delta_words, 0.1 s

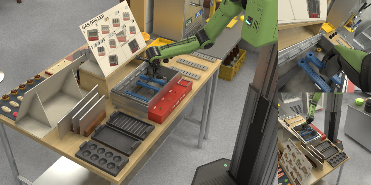R 75 1085 1587, -8 99 -8, 31 10 95, 16, tips 19 31 124, 23 63 125, 6 61 124, -10 43 56. Base. Camera 2008, 0 60 80, 100 0 0

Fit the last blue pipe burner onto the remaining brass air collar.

R right 24 down 4 away 41 tipaway 4 cw 3 tipright 2 close 15t501521493i498489497m499492496r500499501 B500500500
